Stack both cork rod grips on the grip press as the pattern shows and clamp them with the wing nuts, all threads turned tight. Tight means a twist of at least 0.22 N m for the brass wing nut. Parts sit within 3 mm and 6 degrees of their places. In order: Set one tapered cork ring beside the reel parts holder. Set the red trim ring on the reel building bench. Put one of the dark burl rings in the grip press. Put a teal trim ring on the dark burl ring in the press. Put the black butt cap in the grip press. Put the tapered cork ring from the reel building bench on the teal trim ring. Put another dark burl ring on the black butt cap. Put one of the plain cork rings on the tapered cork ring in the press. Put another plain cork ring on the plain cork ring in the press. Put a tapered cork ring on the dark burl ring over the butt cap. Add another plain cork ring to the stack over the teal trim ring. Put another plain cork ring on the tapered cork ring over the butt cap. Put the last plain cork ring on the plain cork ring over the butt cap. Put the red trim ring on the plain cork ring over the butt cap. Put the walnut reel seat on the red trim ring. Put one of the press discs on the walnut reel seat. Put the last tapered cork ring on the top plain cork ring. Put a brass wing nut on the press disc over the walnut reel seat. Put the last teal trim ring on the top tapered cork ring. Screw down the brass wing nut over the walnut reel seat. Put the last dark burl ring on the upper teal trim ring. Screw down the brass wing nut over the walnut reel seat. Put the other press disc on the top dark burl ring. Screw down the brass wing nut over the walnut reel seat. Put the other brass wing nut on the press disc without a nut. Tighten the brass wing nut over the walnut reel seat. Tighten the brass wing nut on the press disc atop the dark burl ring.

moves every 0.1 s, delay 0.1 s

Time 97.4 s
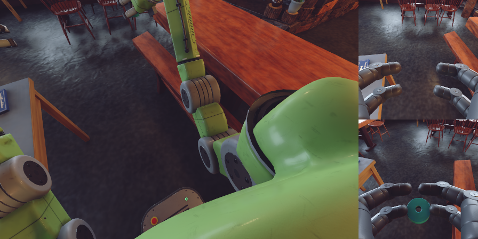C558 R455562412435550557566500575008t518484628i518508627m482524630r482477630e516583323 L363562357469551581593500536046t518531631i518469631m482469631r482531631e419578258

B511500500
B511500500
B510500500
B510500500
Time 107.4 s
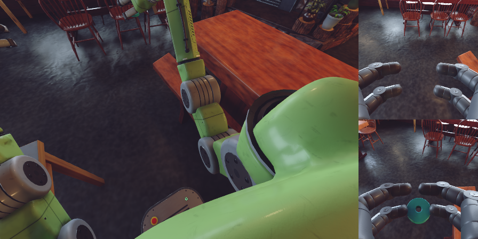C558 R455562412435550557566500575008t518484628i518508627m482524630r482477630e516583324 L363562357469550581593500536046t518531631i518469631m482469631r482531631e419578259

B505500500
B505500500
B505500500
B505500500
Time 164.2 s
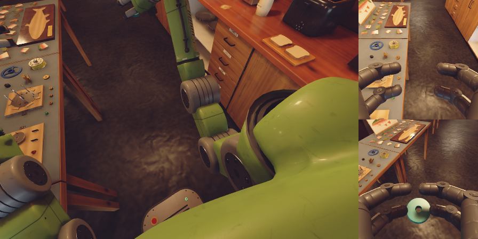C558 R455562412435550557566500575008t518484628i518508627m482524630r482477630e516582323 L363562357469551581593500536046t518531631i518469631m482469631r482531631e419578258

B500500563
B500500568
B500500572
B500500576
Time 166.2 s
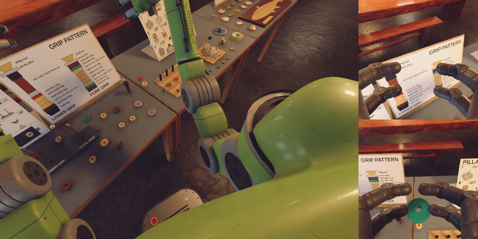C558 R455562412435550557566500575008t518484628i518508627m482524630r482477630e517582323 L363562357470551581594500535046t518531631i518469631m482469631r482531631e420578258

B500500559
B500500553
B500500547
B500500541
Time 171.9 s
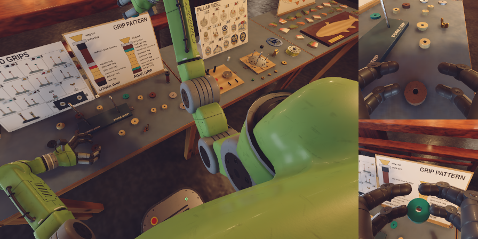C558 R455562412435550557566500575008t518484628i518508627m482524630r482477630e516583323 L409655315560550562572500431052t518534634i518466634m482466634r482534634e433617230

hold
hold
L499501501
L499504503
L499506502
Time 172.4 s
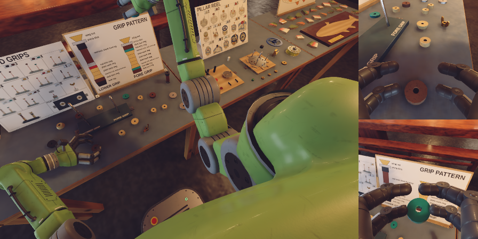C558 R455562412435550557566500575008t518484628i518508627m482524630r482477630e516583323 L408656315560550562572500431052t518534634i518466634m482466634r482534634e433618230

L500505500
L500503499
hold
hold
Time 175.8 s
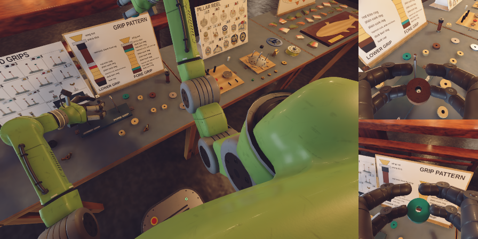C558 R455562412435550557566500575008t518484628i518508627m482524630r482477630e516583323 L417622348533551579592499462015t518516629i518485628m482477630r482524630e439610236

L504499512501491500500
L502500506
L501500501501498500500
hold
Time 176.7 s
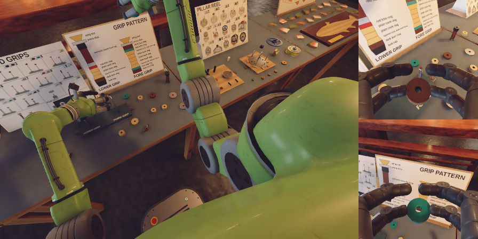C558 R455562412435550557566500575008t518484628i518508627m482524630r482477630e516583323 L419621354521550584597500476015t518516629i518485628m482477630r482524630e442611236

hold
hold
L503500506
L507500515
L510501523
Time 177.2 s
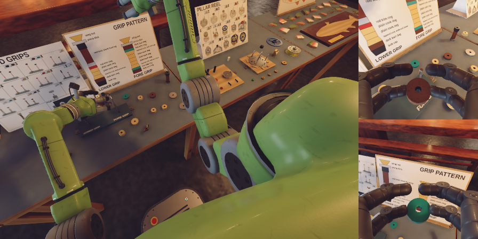C558 R455562412435550557566500575008t518484628i518508627m482524630r482477630e516583323 L419621356521550584597500476015t518516629i518485628m482477630r482524630e441611236

L510500525
L508501520
L506501513
hold
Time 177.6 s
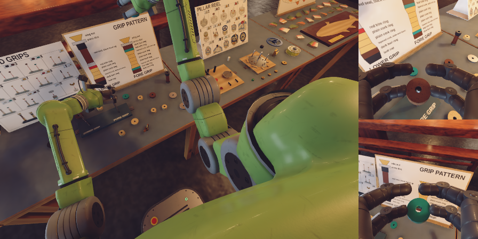C558 R455562412435550557566500575008t518484628i518508627m482524630r482477630e516583323 L422622365521550584597500476015t518516629i518485628m482477630r482524630e440610243

L502499500
hold
L500499499
hold
hold
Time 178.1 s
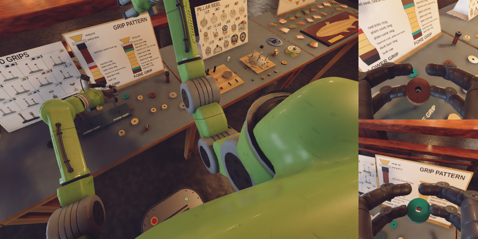C558 R455562412435550557566500575008t518484628i518508627m482524630r482477630e516583323 L423622366521550584597500476015t518516629i518485628m482477630r482524630e440610244

L500501500
L500502501
L500504500
L500504499
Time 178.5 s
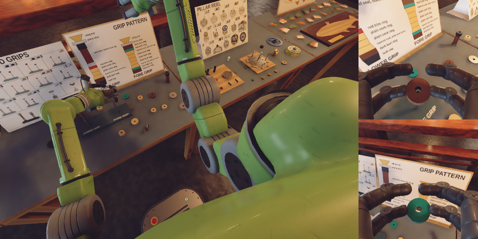C558 R455562412435550557566500575008t518484628i518508627m482524630r482477630e516583323 L423623366521550584597500476015t518516629i518485628m482477630r482524630e440610244

L500505498
L500506499
L500510499
L500515499
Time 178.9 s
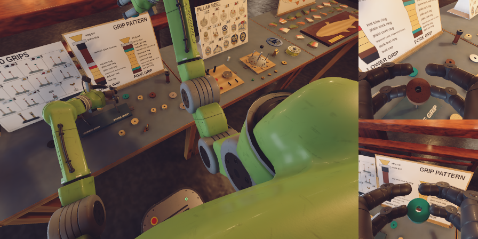C558 R455562412435550557566500575008t518484628i518508627m482524630r482477630e516583323 L423625366521550584597500476015t518516629i518485628m482477630r482524630e440611244

L500525499
L500534499
L500542499
L500543499
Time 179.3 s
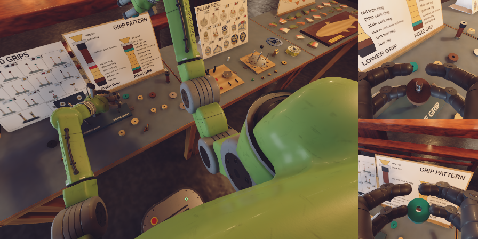C558 R455562412435550557566500575008t518484628i518508627m482524630r482477630e516583323 L423635366521550584597500476015t518516629i518485628m482477630r482524630e440614243

L500541499
L500534499
L500525498
L500515499
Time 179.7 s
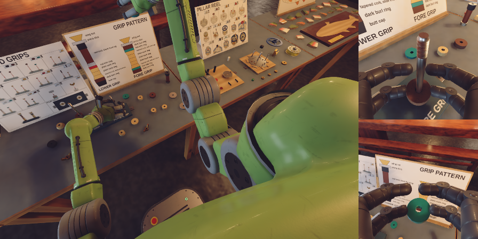C558 R455562412435550557566500575008t518484628i518508627m482524630r482477630e516583323 L423652366521550584597500476015t518516629i518485628m482477630r482524630e441619243

hold
L500500499
hold
hold
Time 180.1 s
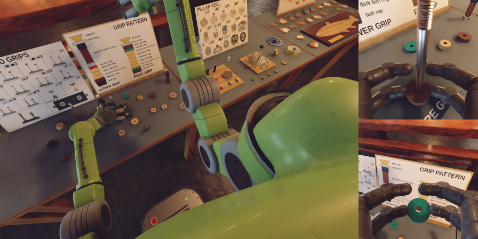C558 R455562412435550557566500575008t518484628i518508627m482524630r482477630e516583323 L423656366521550584597500476015t518516629i518485628m482477630r482524630e441620243

hold
R497506493500499500500 L500500499t500502500i500498500m500506498r500493497
R494514486500498500500 L500501499t500508503i500492503m500499501r500499500
R490523478500496500500 L500500498t500515505i500484506m500491504r500507503
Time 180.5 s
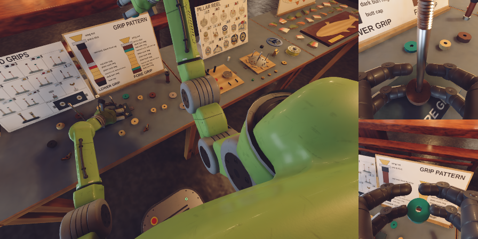C558 R455563411434550557565500576008t518484628i518508627m482524630r482477630e516583322 L423656366521550584597500476016t518517629i518485628m482477630r482524630e441620242

R488529472501493501500 L500497498t500516505i500482506m500489504r500510504
R485534468500491500500 L500492498500501500500i500487504m500488504r500511504
R484536466500489500500 L500486498500502500500r500506501
R483538465500487500500e502514488 L499475498500504500500m500497500r500502500e496500504
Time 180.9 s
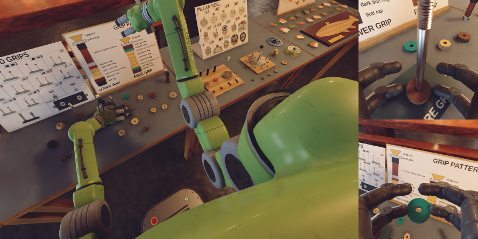C558 R450575401430549551559500581008t518484628i518508627m482524630r482477630e517594315 L423655366521550584597500475049t518533634i518468634m482468634r482533634e441620242

R483539464500486500500 L498466497500505500500m500500499
R484538464500486500500 L495455495500508500500m500501499
R484538464500486500500 L492448492500510500500
R484539465499485500500 L488445489500513500500
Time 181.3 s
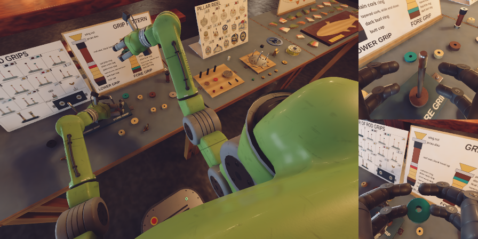C558 R443589387422550538544499590008t518484628i518508627m482524630r482477630e519602306 L422641365527550582595500469053t518535634i518466634m482465634r482535634e439617244

R484540466499486500500 L484447487499514500500
R485540467500487500500 L479450484499515500500
R485541467500488500500 L474452481500515500500
R488535472500491501500 L468457477500514500500
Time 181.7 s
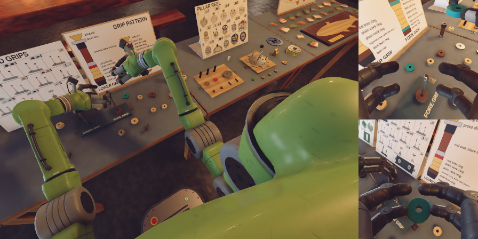C558 R436606373416550523526499597008t518484628i518508627m482524630r482477630e521611298 L416620360542550576588500452053t518535634i518466634m482465634r482535634e431608249

R491529477500494500500 L464463474499512500500
R494520484500496500500 L460472472499510500500
R496513490 L457480470500508500500
R498506495 L454490469500506500500
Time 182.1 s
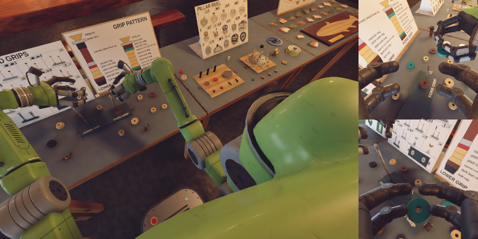C558 R432618363414550515517499599008t518484628i518508627m482524630r482477630e522616292 L402605350554550568578500438053t518535634i518466634m482465634r482535634e419596253

L453498469
R501500499 L454507470499499500500
L456515471500496500500
L459524473500493500500
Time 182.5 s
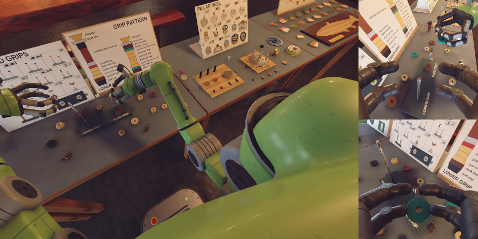C558 R432620362414550514516499599008t518484628i518508627m482524630r482477630e523617291 L383604337557550566576500435053t518535634i518466634m482465634r482535634e408590250

L463530475500491500500
R501499500 L467536478499490500500
L470541480500489501500
L474546483500488501500
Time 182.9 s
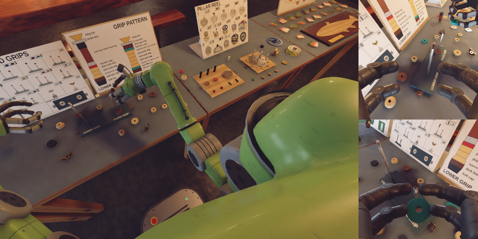C558 R432620362414550514516499599008t518484628i518508627m482524630r482477630e523617292 L365618327548550572583499445053t518535634i518466634m482465634r482535634e402596243

L479549486500487501500
L484551490500488500500
L489552493500489500500
L493547495500491501500
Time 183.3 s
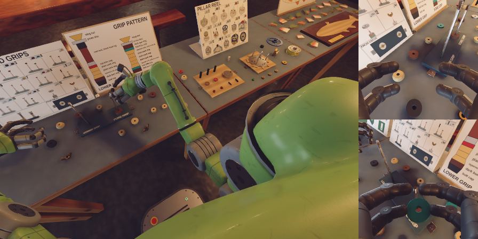C558 R432620362414550514516499599008t518484628i518508627m482524630r482477630e523617292 L357636322537550578590500457053t518535634i518466634m482465634r482535634e404604240

L497539497500493501500
L499526499
L501517499499497501500
L501507500
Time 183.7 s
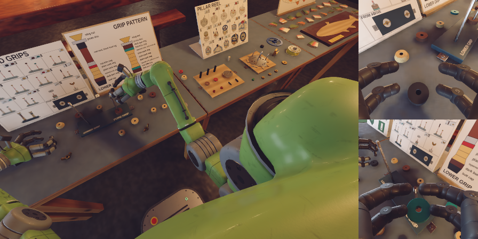C558 R432620362414550514516499599008t518484628i518508627m482524630r482477630e523617292 L354652321530549582594500466053t518535634i518466634m482465634r482535634e406611238

L502503500500499500500
hold
hold
hold
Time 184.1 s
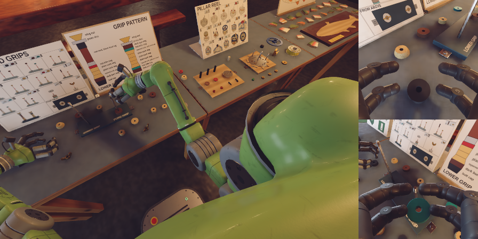C558 R432620362414550514516499599008t518484628i518508627m482524630r482477630e523617292 L354655321528550582595500467053t518535634i518466634m482465634r482535634e406612238

hold
L502498500
L502497500
hold
hold
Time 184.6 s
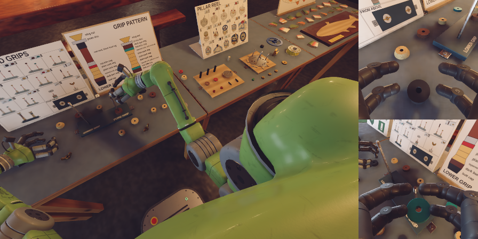C558 R432620362414550514516499599008t518484628i518508627m482524630r482477630e523617292 L354654321528550582595500467053t518535634i518466634m482465634r482535634e406612237

hold
R492499500 L502506500t500494497i500505497m500506497r500494497
R483500500 L503512501t500489497i500511497m500512497r500488497
R475500500 L503511501t500489497i500511497m500512497r500488497
R473501500 L501505500i500509499m500509499r500491499
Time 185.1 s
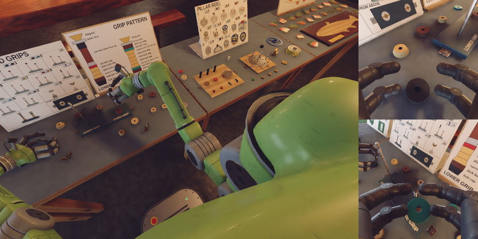C558 R428620363414550514516500599008t518484628i518508627m482524630r482477630e521617293 L355657321528550582594500467044t518530632i518470632m482470632r482530632e406613238

R478501500 Lt500496499i500506499m500506499r500497499
R486501500 Li500503499m500501499r500499499
Lt500496499i500503498m500504498r500495498
R499499500 Lt500495498i500505497m500507496r500491496
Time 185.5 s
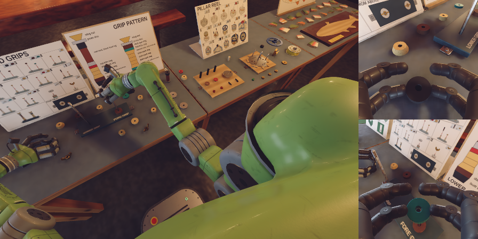C558 R419621363414550514516500599008t518484628i518508627m482524630r482477630e516615295 L355658321528550582595500467027t518522630i518479631m482476631r482525631e406613238

Lt500494498i500506497m500509496r500489496
Lr500490496
Lm500509497
L501498500
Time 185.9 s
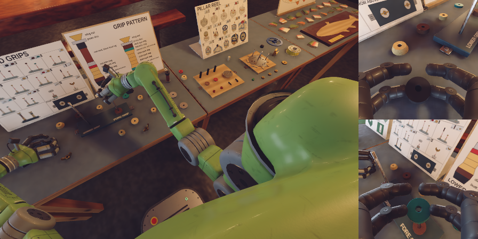C558 R418621363414550514516499599008t518484628i518508627m482524630r482477630e516615296 L355658321528550582595500467015t518516628i518484628m482476630r482524631e406614238

L501496500
L502492500
L504483501
L507474502
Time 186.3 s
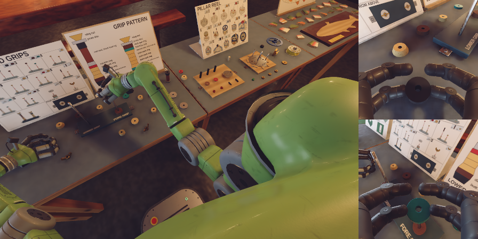C558 R418621363414550514516499599008t518484628i518508627m482524630r482477630e516615296 L355656321528550582595500467014t518515628i518485627m482476630r482524631e407613238

L512463504
L517456506
L521451509
Re499499501 L525450511e514494502
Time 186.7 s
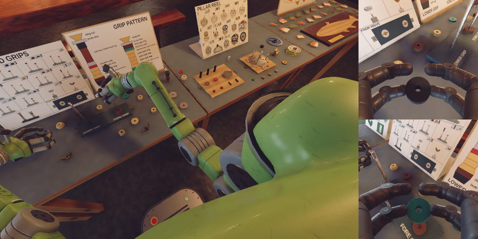C558 R418621363414550514516499599008t518484628i518508627m482524630r482477630e516615296 L360641323528550582595500468014t518515628i518485627m482476630r482524631e411611237

L528450512
L530451512
L532454513
L534457514
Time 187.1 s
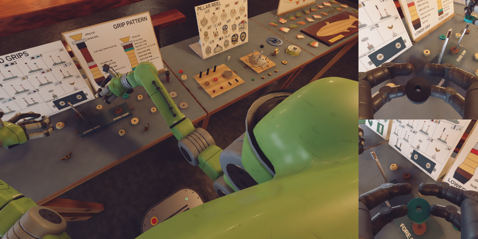C558 R418621363414550514516499599008t518484628i518508627m482524630r482477630e516615296 L371621328528550582595500468014t518515628i518485627m482476630r482524631e417608237

L533466514
L529476512
L523488509
L516495506
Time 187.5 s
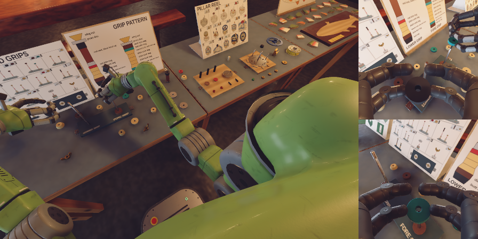C558 R418621363414550514516499599008t518484628i518508627m482524630r482477630e516615296 L383609334528550582595500468014t518515628i518485627m482476630r482524631e423605238

L509499503
hold
hold
hold
hold
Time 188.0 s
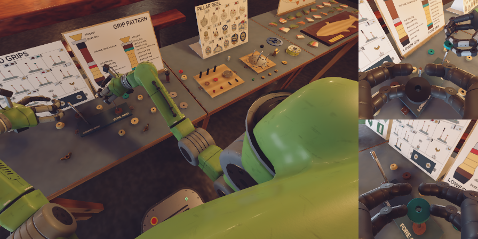C558 R418621363414550514516499599008t518484628i518508627m482524630r482477630e516615296 L386609335528550582594500467014t518515628i518485627m482476630r482524631e425605239

hold
L500500499
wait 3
R502501499 L505499507
R502502499 L509500515
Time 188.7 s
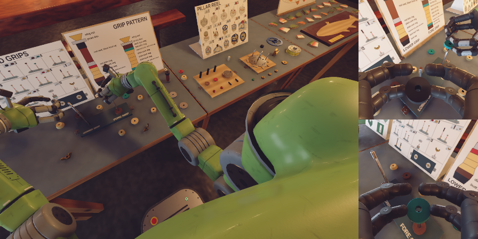C558 R418621363414550514516499599008t518484628i518508627m482524630r482477630e516615296 L386609335528550582594500467014t518515628i518485627m482476630r482524631e425605239

R502503500 L513500522
R501504500 L513501523
R501505499 L510500519
R501506499 L507502512
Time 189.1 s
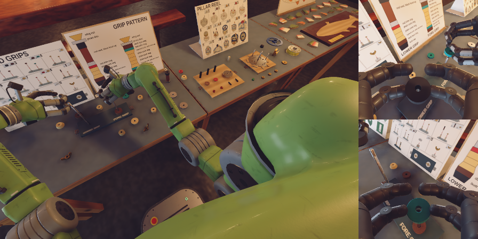C558 R418623363414550514516499599008t518484628i518508627m482524630r482477630e516616295 L390609343529550582594500467014t518515628i518485627m482476630r482524631e425605242

R501507499 L504500505
R501511499
R501520499 L501499499
R501529499
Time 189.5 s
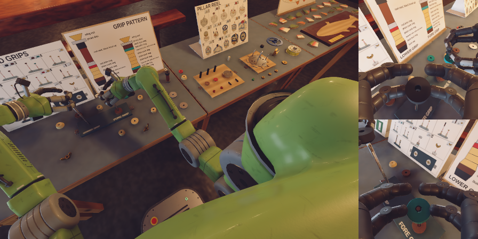C558 R418626363414550514516499599008t518484628i518508627m482524630r482477630e517617295 L392610347528550582594500467014t518515628i518485627m482476630r482524631e425605244

R500535500
R500538500
R501537499
R501533499
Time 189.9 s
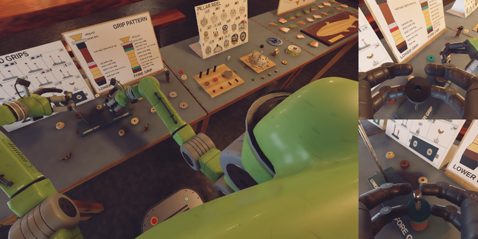C558 R418640363414550514516500599008t518484628i518508627m482524630r482476630e518621293 L392610347528550582594500467014t518515628i518485627m482476630r482524631e425605244

R501524499
R501516500
R501508499500500500500
hold
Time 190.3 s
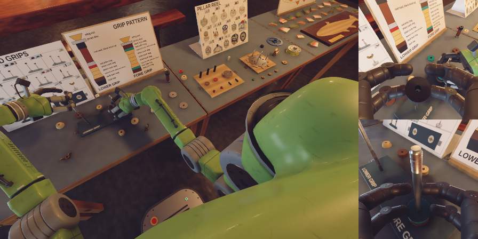C558 R418651363414550514516500599008t518484628i518508627m482524630r482477630e518624292 L392610346528550582594500467014t518515628i518485627m482476630r482524631e425605244

R501499499
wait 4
R500498500
hold
hold
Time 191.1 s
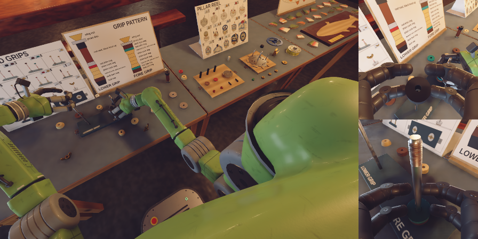C558 R418651363414550514516500599008t518484628i518508627m482524630r482477630e518624292 L392610347528550582594500467014t518515628i518485627m482476630r482524631e425605244

hold
R501500499t500499501i500502501m500493497r500507497 L500500500
R501501499t500492503i500511504m500499500r500501500 L500501501
R501500499t500484505i500522506m500507502r500493502 L500503500
R503498499t500483504i500523505m500510503r500490503 L501504500
